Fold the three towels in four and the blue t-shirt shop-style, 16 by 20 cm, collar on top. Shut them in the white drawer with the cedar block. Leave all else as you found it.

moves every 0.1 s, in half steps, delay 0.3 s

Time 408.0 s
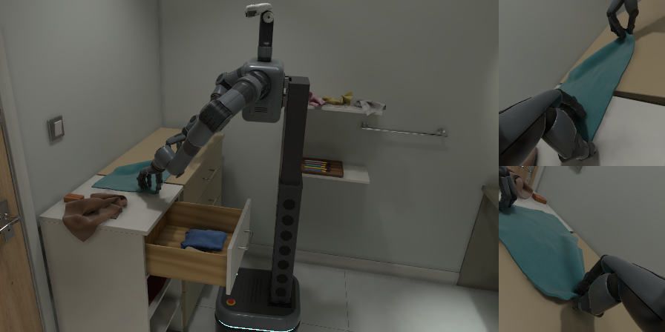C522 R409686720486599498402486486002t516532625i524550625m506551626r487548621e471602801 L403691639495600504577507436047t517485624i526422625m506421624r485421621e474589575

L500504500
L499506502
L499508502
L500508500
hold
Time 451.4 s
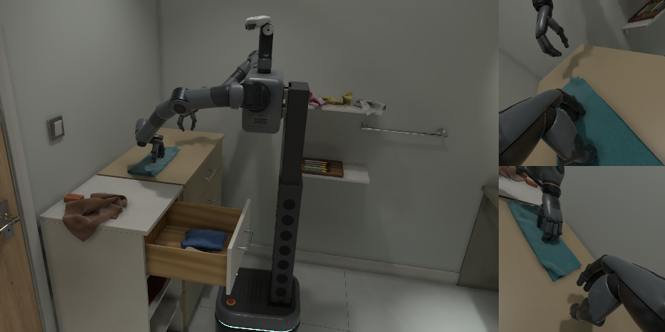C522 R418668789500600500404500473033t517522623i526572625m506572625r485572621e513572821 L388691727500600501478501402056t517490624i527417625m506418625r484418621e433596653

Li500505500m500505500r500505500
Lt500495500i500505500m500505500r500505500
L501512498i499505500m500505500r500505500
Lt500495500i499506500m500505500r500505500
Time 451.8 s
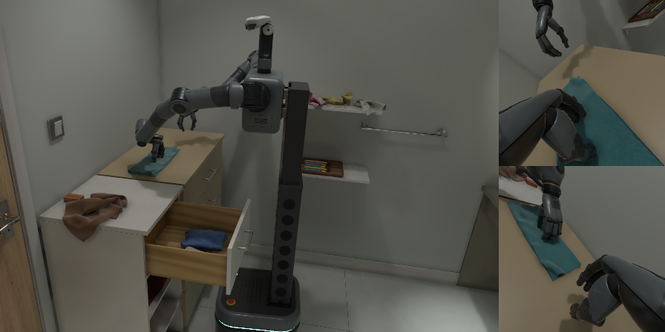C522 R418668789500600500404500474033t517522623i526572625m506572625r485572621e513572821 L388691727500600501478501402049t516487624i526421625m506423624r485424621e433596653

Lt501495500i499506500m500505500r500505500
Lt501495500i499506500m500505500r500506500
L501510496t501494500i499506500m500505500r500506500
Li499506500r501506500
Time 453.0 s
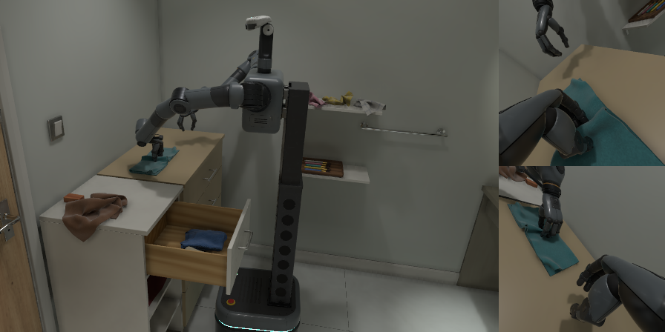C522 R418668789500600500404500473033t517522623i526572625m506572625r485572621e513572821 L388691727500600501479501402020t516476624i525440626m506439625r487445622e433596653

L501512498t500498500i499507499m500505500
Li500503499m500506500r500502500
Lm500506499
L499512496i500501499m500507499
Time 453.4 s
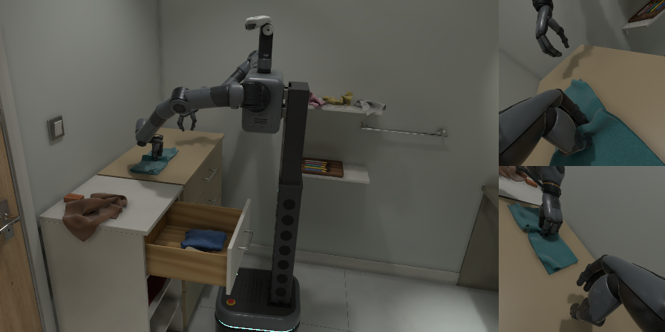C522 R418668789500600500404500473033t517522623i526572625m506572625r485572621e513572821 L388691727500600501478501402011t516472624i524445626m506444625r487451621e433596653

Lt501487497i499507498m500503498
Lt502480495i499511496m500504497
Lt503474492i499515494m500506496
hold
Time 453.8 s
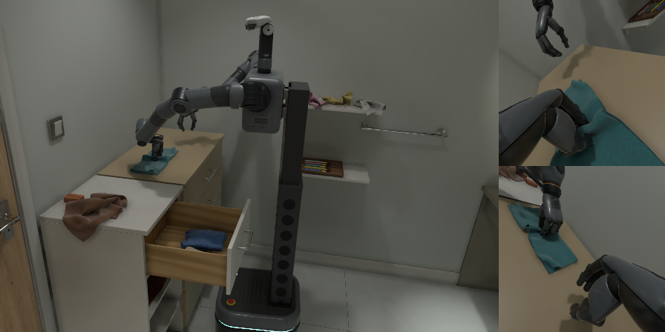C522 R418668790500600500404500474033t517522623i526572625m506572625r485572621e513572821 L389691728500600501478501402010t516473624i524446625m506448626r487452621e433596653

L501510496i499513495
hold
hold
L501512496t503476492
Li499513494
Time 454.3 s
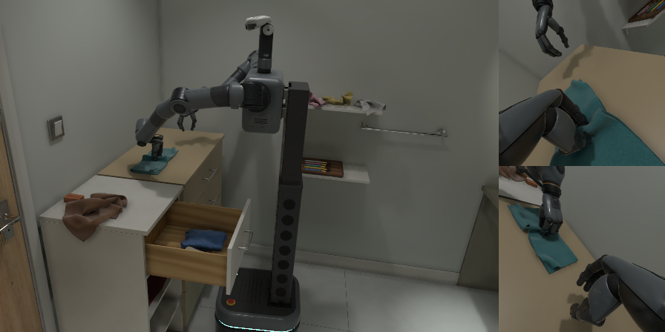C522 R418668789500600500404500473033t517522623i526572625m506572625r485572621e513572821 L388691727500600501478501402006t516470624i524448625m506447625r487452621e433596653

hold
hold
Li499514495
hold
hold
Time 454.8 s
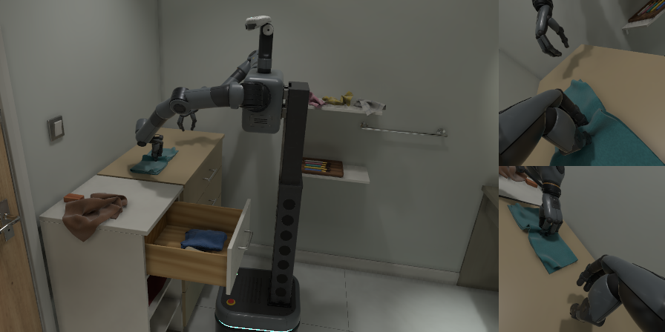C522 R418668789500600500404500473033t517522623i526572625m506572625r485572621e513572821 L388691727500600501478501402006t516470624i524449625m506447625r487452621e433596653

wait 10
L501510496
hold
hold
R498496499 L501506496
R498482499e500480500 L501492496e502490501
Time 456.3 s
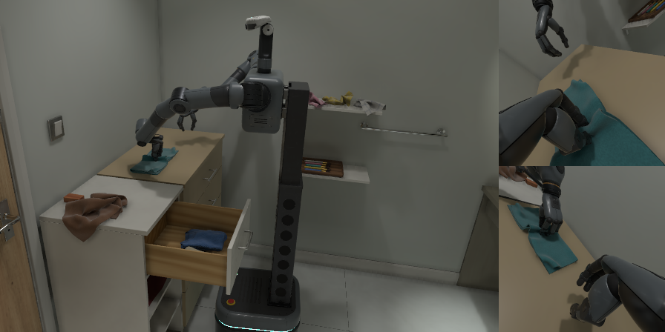C522 R418668790500600500404500474033t517522623i526572625m506572625r485572621e513572821 L388691727500600501478501402005t516470624i524449625m506447625r487452621e433596653

R498466499e498464499 L501474498e502472501
R500456500e500456500 L501460498m500507497e500458500
R502454499e502456501 L501454498e498456499
R502460499e498460499 L500458500e500460500
R500474500e496472501 L502474501e501474502
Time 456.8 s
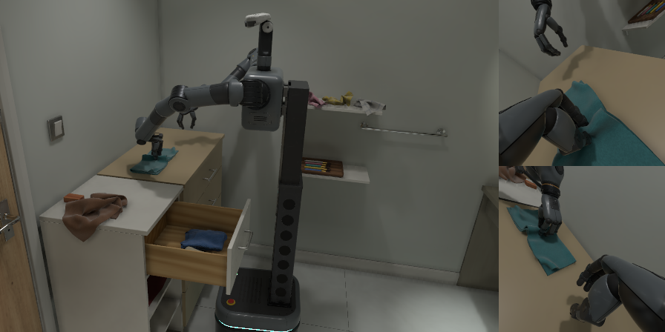C522 R418664790500600500404500473033t517522623i526572625m506572625r485572621e513567821 L388688727500600501478501402005t516470624i524449625m506448625r487452621e433592653

R498490499498500499500 Le501490502
hold
hold
hold
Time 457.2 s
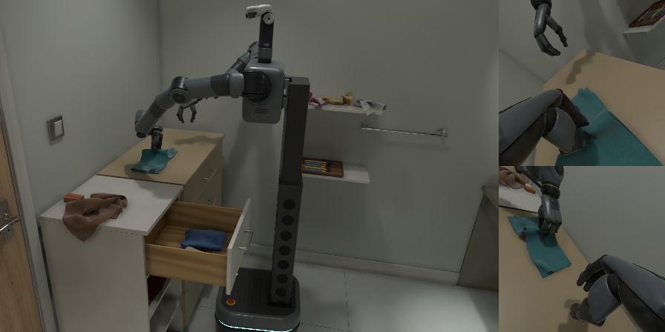C522 R418656789500600500404500473033t517522623i526572625m506572625r485572621e513559821 L389680727500600501478501402005t516470624i524449625m506448625r487452621e433584653

hold
L501484498
L501470498e495480484
L500456500
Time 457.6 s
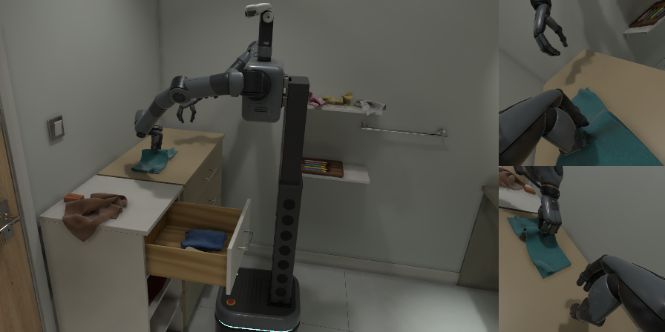C522 R418656789500600499404500474033t517522623i526572625m506572625r485572621e513559821 L388680727500600501478501402005t516470624i524449625m506448625r487452621e433584653

L502446499
L505434497
R502500501 L507432496500498500500
L510430495500496500500
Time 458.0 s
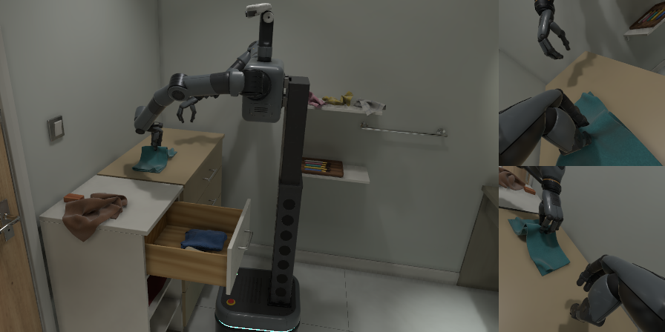C522 R418656789500600500404500474033t517522623i526572625m506572625r485572621e513559821 L389674727500600501478501402005t516470624i524449625m506448625r487452621e432580650

L511430493498494499500
L516428488498492499500
L521426486500492500500
L522432482501492498500
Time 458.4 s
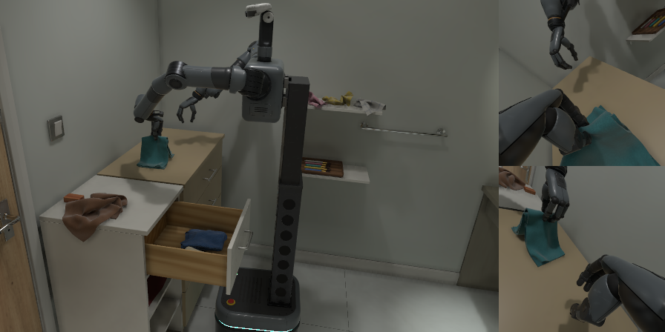C522 R418656789500600499404500474033t517522623i526572625m506572625r485572621e513559821 L390660726499600501480501402005t516470624i524449625m506448625r487452621e431567646

L524444478501490498500
L523460474498486499500
L518472468498482499500
L514480456501480498500m500507497
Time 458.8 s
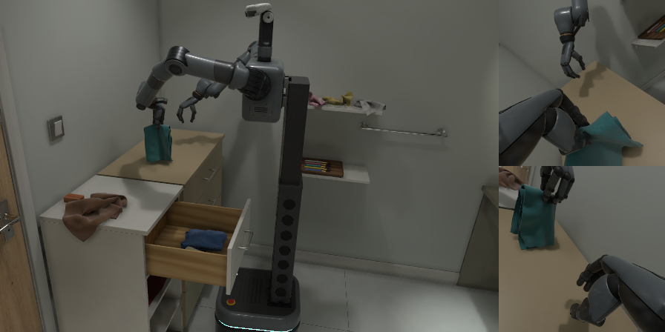C522 R418656790500600499404500474033t517522623i526572625m506572625r485572621e513559821 L394644723499600501486500401005t516470624i524450625m506448625r487452621e433552639

L511482443500478500500
L511484430498476499500
L511486424498478499500
L511490422498478499500
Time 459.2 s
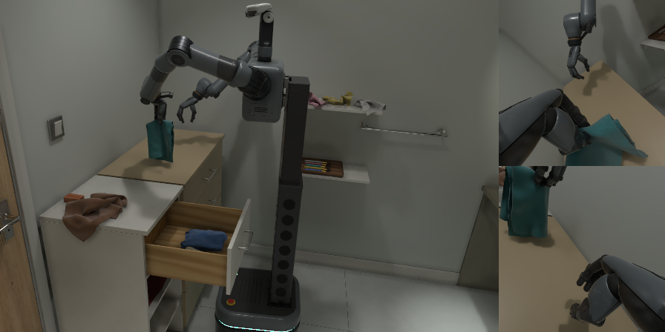C522 R418656790500600499404500474033t517522623i526572625m506572625r485572621e513559821 L398637716500600500499500400005t515470624i524450625m506448625r487452621e437543630

L510492421498478499500
L511494422499478498500
L511496424499476498500
L514498429498476499500
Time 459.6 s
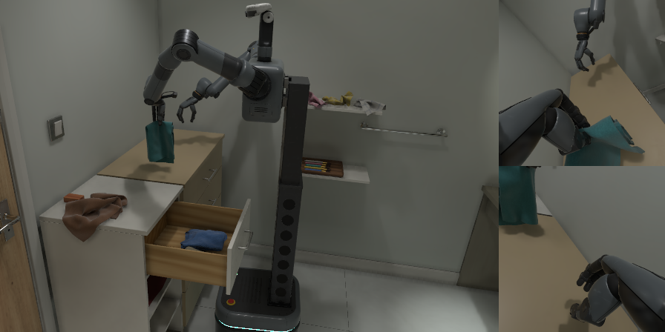C522 R418656789500600499404500474033t517522623i526572625m506572625r485572621e513559821 L400634700499600499517500401005t515470624i524450625m506448625r487452621e444536617

L515500431498476499500e539490454
L514500433498476499500e540504445
L514502433496476499500i499513495e540514443
L517502432497476497500e544516445
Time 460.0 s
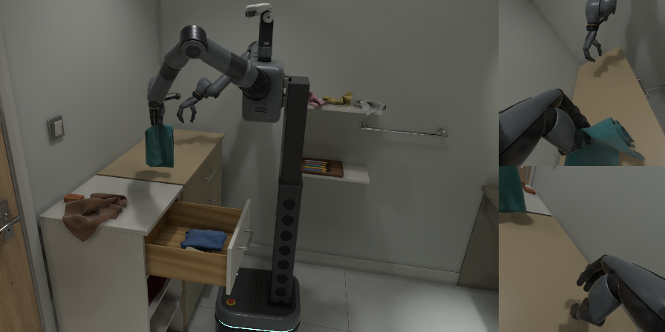C522 R418656789500600499404500474033t517522623i526572625m506572625r485572621e513559821 L403633683500600499534499406005t514470624i524450625m506448625r487452621e453532606

L517502432499476498500t505475492e550518446
L517502432499476498500i499512495m500508497e553520449
L518502434497476497500e555522452
L518502441496478499500t506474492e553522458
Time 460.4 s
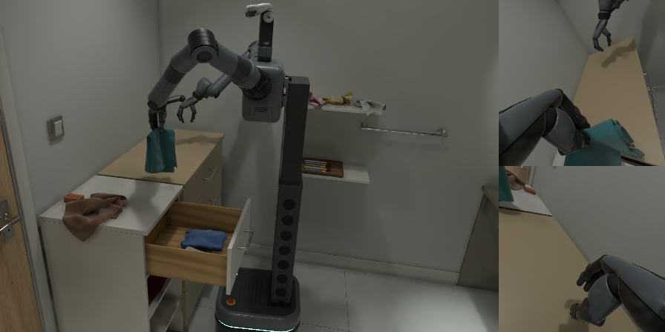C522 R418656789500600499404500474033t517522623i526572625m506572625r485572621e513559821 L407634669501600498551498414004t513470624i524451624m506448625r487452621e463534593

L513502450498482499500i499512495e546522466
L510502461499486498500m500508496e535520475
L508502473499490498500e526512485
L504502487e512506493
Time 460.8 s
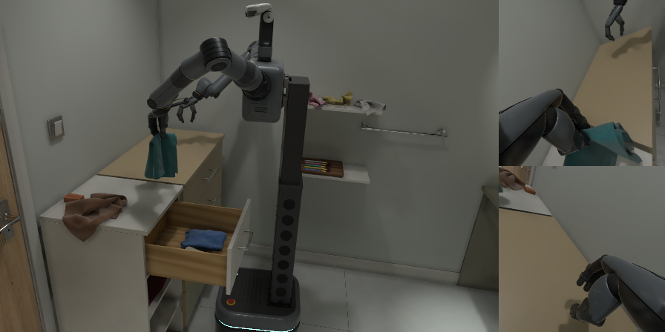C522 R418656789500600500404500474033t517522623i526572625m506572625r485572621e513559821 L411634654502600497565497424004t512471624i524452624m506448625r487452621e475540582

Le502502499
L500500500498500499500
hold
hold
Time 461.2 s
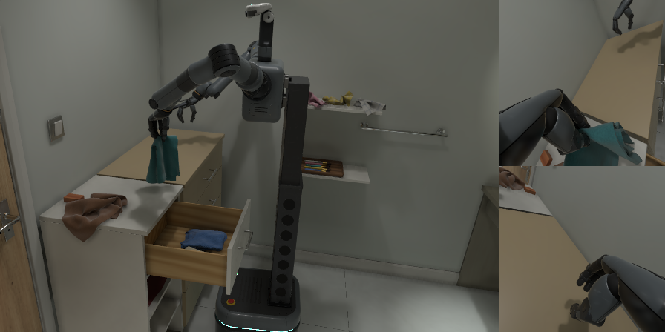C522 R418656789500600500404500474033t517522623i526572625m506572625r485572621e513559821 L413635648503600497571496429004t512470624i524452624m506448625r487452621e481543578

hold
hold
hold
hold
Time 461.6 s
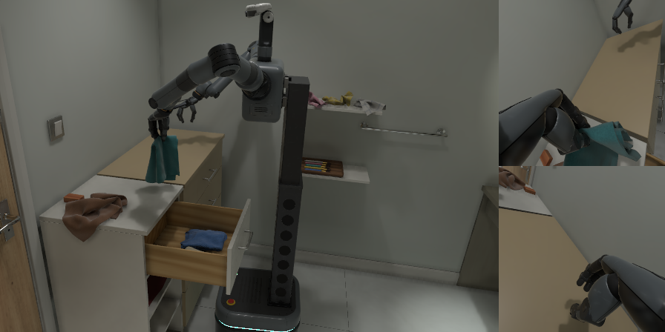C522 R418656789500600500404500474033t517522623i526572625m506572625r485572621e513559821 L413635648503600497571495429004t512471624i524452624m506448625r487452621e481543578

hold
hold
L504500487500496500500
L509500471500492500500e534528479
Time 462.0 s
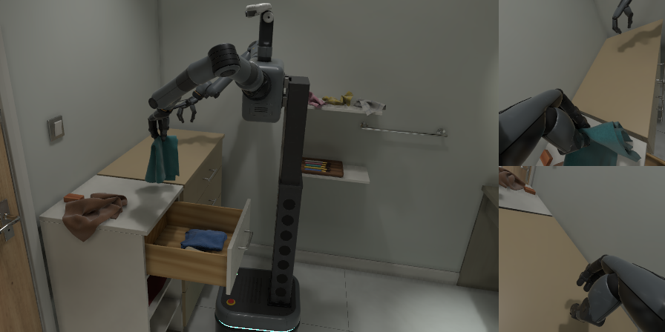C522 R418656789500600500404500474033t517522623i526572625m506572625r485572621e513559821 L413635648503600497571495429004t512471624i524452624m506448625r487452621e481543578

L515500459501486498500e553540470
L521500446499484498500
L524502436499482498500
L523502432499480498500e574534485
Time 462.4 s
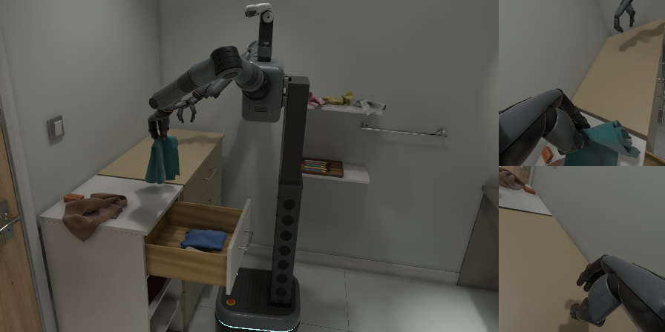C522 R418656790500600499404500474033t517522623i526572625m506572625r485572621e513559821 L413635646503600496572495431004t512471624i524452624m506448625r487452621e484545576

L525504432497480497500e567522491
L525506432497480497500e563514499
L521504433497480497500e558508501
L523504432497482495500e553500506
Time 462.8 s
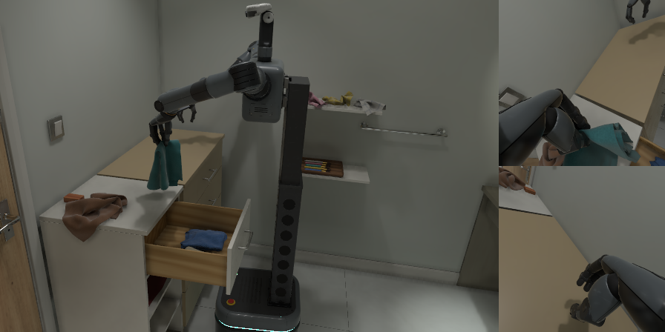C522 R418656789500600500404500474033t517522623i526572625m506572625r485572621e513559821 L418635632505600497581494442004t512471624i524452624m506448625r487452621e500554570

L523506432497482495500
L522508434497480495500
L521506439499482496500
L518506447499486496500t508473492e527492508
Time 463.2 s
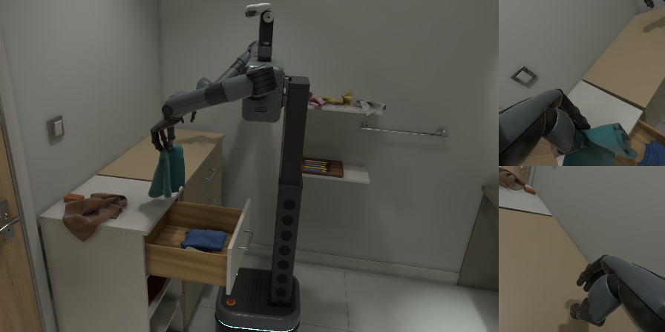C522 R418656789500600499404500474033t517522623i526572625m506572625r485572621e513559821 L423636617508600496589491454004t511471624i524452624m506448625r487452621e514556571

L512506460497490497500
L508504473499492498500
L504502487
L501500496498498499500m500509496
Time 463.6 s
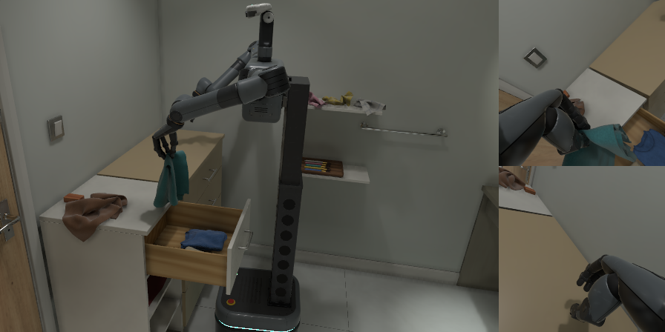C522 R418656789500600500404500474033t517522623i526572625m506572625r485572621e513559821 L428638604512599496593487466004t511471624i523453624m506448625r487452621e522556572

L500500500
hold
hold
hold
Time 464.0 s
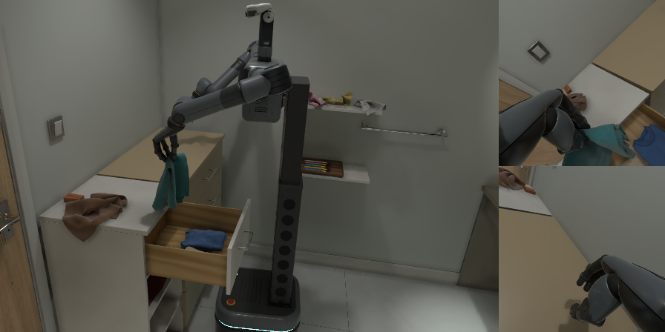C522 R418656789500600500404500474033t517522623i526572625m506572625r485572621e513559821 L430638600513599496594486470004t511471624i523453624m506448625r487452622e524555573

hold
L499498502
hold
hold
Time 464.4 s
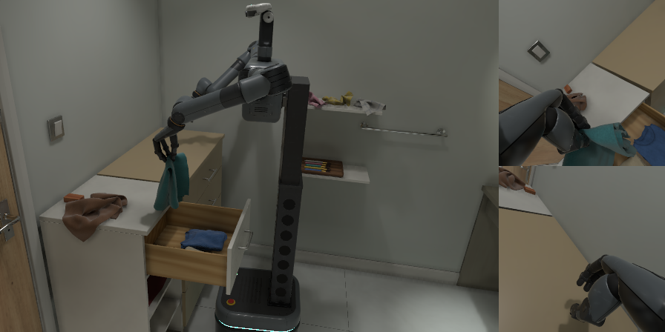C522 R418656789500600500404500474033t517522623i526572625m506572625r485572621e513559821 L430638600513599495594486470004t511471624i523453624m506448626r487452622e524555573

L500500500
hold
hold
hold
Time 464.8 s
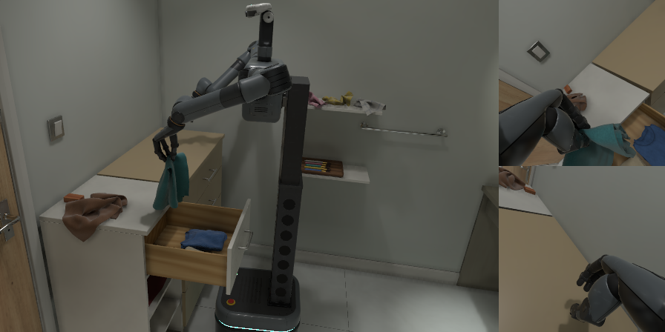C522 R418656789500600500404500474033t517522623i526572625m506572625r485572621e513559821 L429638600513599495594486470004t511471624i523453624m506448626r487452622e524555573

hold
hold
hold
hold
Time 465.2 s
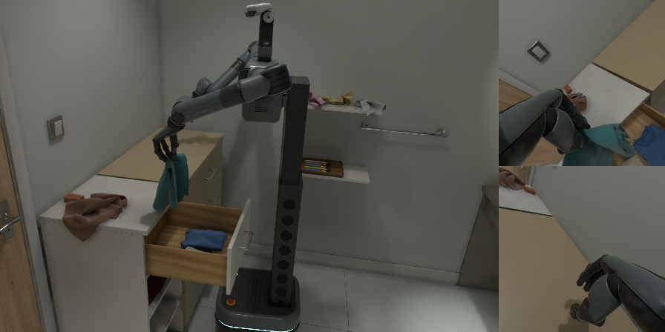C522 R418656789500600500404500474033t517522623i526572625m506572625r485572621e513559821 L429638600513599495594486470004t511471624i523453624m506448626r487452622e524555573

hold
hold
hold
hold
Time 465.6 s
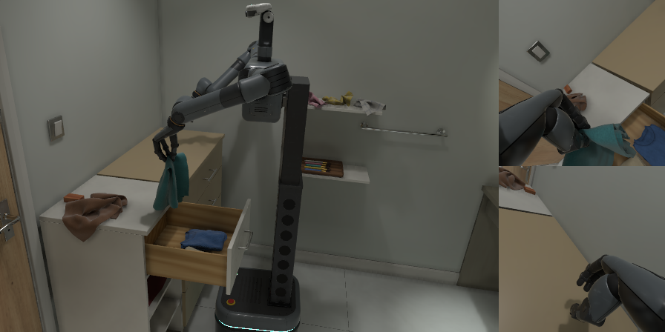C522 R418656789500600500404500474033t517522623i526572625m506572625r485572621e513559821 L429638600513599495594486470004t511471624i523453624m506448626r487452622e524555573

hold
hold
hold
hold
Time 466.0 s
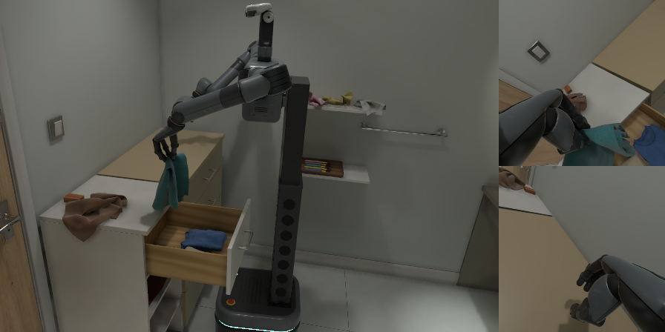C522 R418656789500600500404500474033t517522623i526572625m506572625r485572621e513559821 L429638600513599495594486470004t511471624i523453624m506448626r487452622e524555573

hold
hold
hold
hold
hold
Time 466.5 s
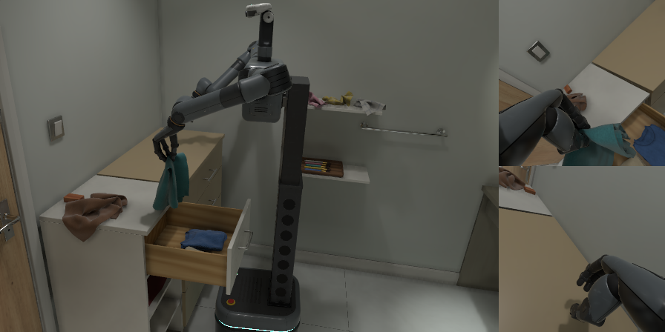C522 R418656789500600500404500474033t517522623i526572625m506572625r485572621e513559821 L429638600513599495594486470004t511471624i523453624m506448626r487452622e524555573

hold
hold
hold
hold
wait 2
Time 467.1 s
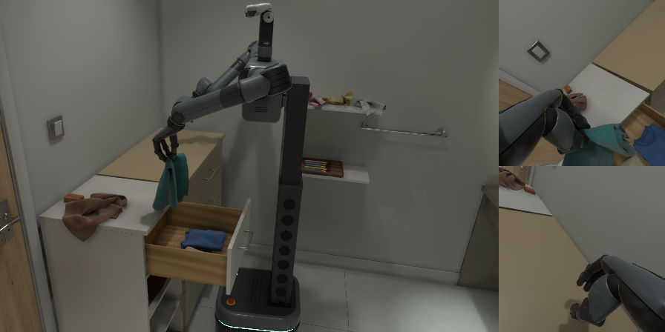C522 R418656789500600500404500474033t517522623i526572625m506572625r485572621e513559821 L429638600513599495594486470004t511471624i523453624m506448626r487452622e524555573

hold
L506502494500498494500
L515506486497498489500
L524510478495496482500
L530512471494494477500
L533516468494494473500
